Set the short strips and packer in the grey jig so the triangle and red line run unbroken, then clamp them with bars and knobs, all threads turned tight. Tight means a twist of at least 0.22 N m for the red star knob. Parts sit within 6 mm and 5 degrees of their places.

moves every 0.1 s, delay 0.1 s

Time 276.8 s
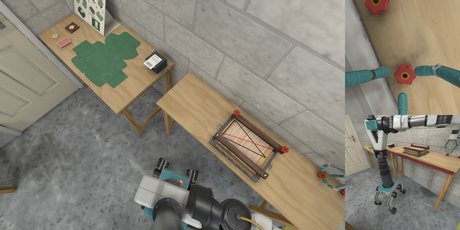C569 R702735253508599509400508505043t500472699i525514699m476514699e632655183 E520569

hold
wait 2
R497504500500501500500
R496510500
R496515500
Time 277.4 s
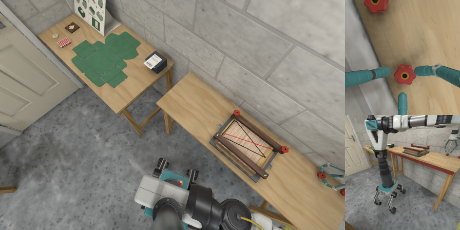C569 R702736253508599509400508506043t500472699i525514699m476514699e633655183 E520569

R498514499
R499509499
hold
hold
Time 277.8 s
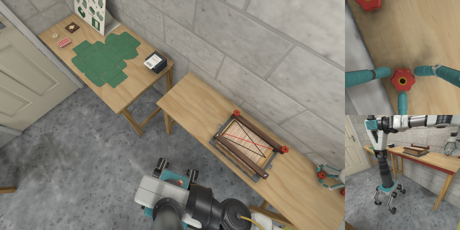C569 R702741253508599508400507506043t500472699i525514699m476514699e633655183 E520569

R498498500
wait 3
Rt500504500i496498500m504498500
hold
Rt500504500i496498500m504498500
Rt500504500i496498500m504498500
